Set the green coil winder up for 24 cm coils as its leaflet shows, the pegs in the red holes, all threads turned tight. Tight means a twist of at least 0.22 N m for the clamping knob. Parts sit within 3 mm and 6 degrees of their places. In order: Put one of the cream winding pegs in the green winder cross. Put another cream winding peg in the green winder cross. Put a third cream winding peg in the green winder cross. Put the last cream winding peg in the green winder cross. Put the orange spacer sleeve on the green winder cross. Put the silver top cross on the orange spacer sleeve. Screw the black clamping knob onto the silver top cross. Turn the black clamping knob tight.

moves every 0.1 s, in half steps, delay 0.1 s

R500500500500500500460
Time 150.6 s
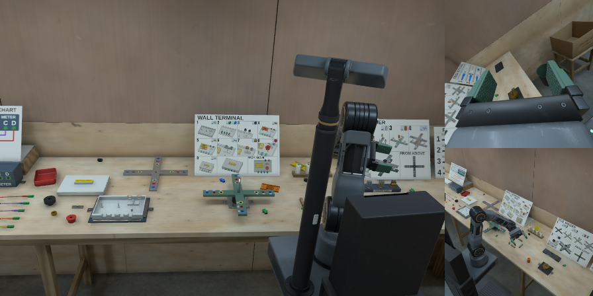C526 R661664569596507473472528408094e603604520

R494506511499494501460
R483516528494484503460
R471528548490476507460
R465534559489470508460
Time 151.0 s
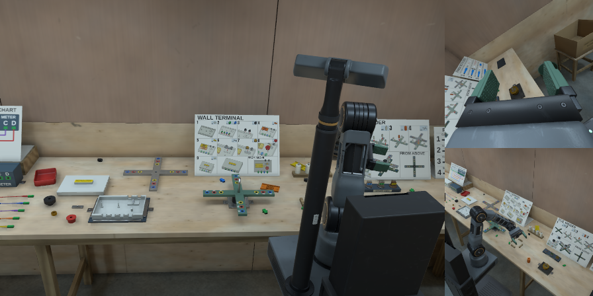C526 R658668575598509483481523405074e603605522

R461536566489466508464
R460538565487466510500
R460538565487466510500
R460538565487464510500
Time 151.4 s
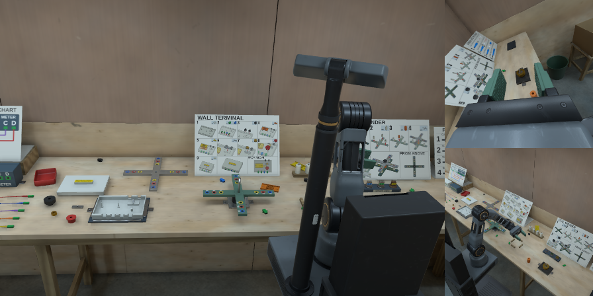C526 R650675587599514504502515401051e601606526

R458538566489464508500
R458538566489466508500
R458540566487466510500
R458540566487464510500
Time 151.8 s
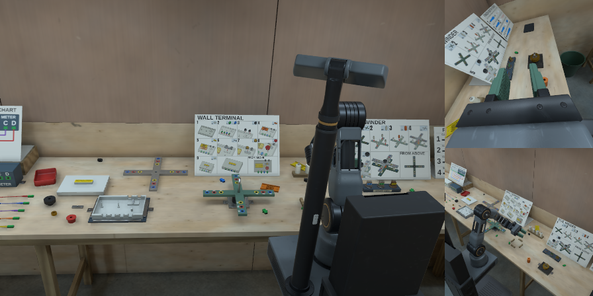C526 R641683601594521527526506404038e599608532

R457538565487464510500
R455538566487464510500
R455538566487464510500
R457538565489466511500
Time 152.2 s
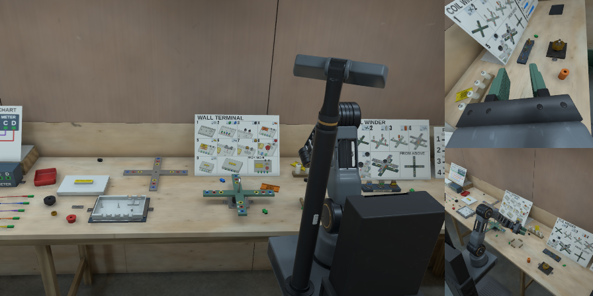C526 R630693617581532550553499415038e596611539

R455540563489466511500
R455538563489464508500
R455538563489464508500
R455538563487464510500
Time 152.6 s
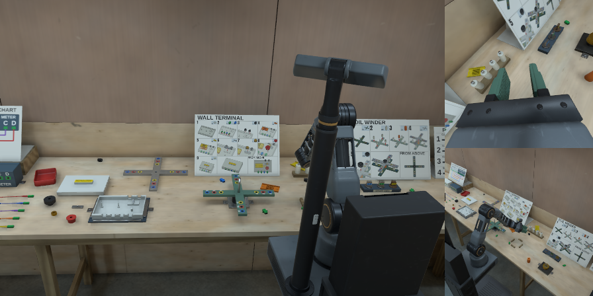C526 R620702631563542565573496431038e595615545

R454538562487464510500
R454538562487466510500
R454538562487466510500
R455538563487464510500
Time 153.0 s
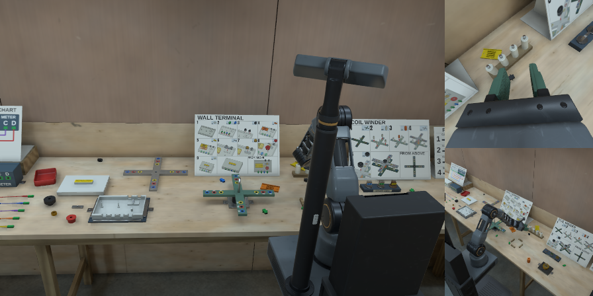C526 R610710644542553573588496452038e595620552

R457538559490464510500
R457534556490468510500
R464528546490472507500
R473520535491478506500
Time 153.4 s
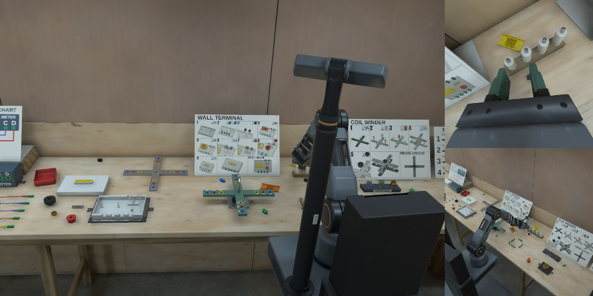C526 R601717655523561576596499472038e596625557

R486512520496488504500
hold
R500500503
hold
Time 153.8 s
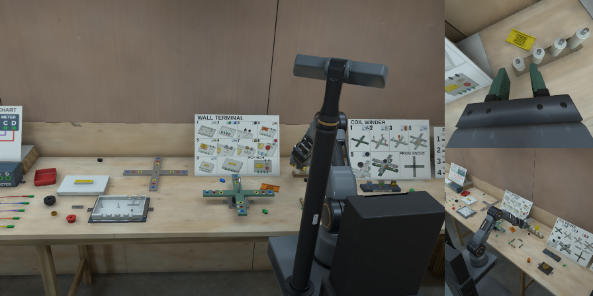C526 R598719658516563576598500480038e596628561

hold
hold
hold
R503516514
R504534530
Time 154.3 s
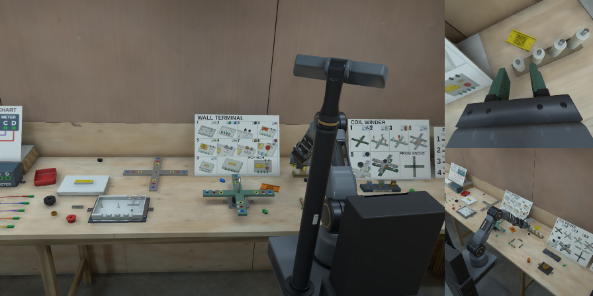C526 R599720660516563576598500480038e596629562

R507540535
R507536533
R505532528
R503528525
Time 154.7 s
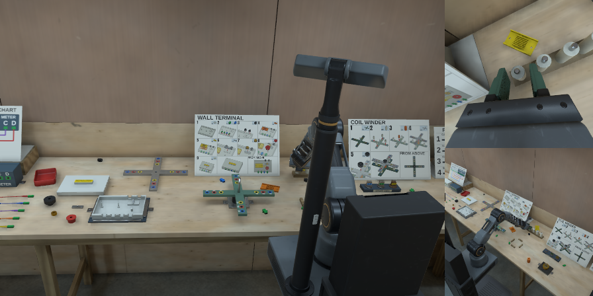C526 R600729667516563576598500480038e597638568

R503524523
R504520518
R503512511
hold
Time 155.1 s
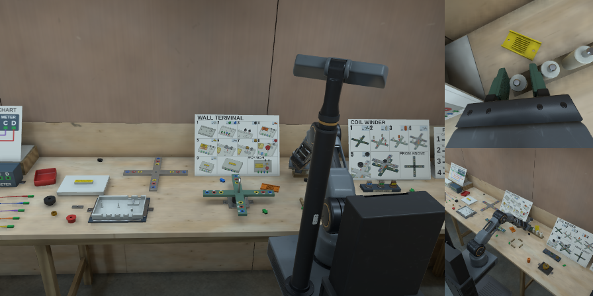C526 R601733671516563576598500480038e597642571

hold
R500500500500500500476
hold
hold
hold
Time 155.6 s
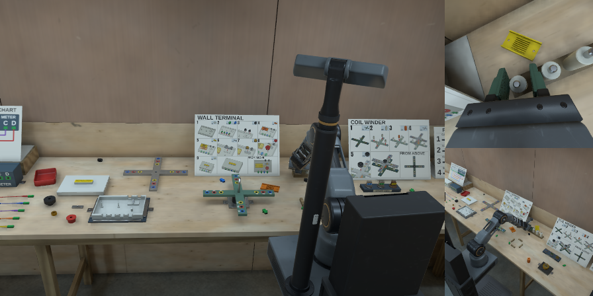C526 R601733671516563576598500480035e597643572

hold
hold
hold
hold
R500476500500498500500
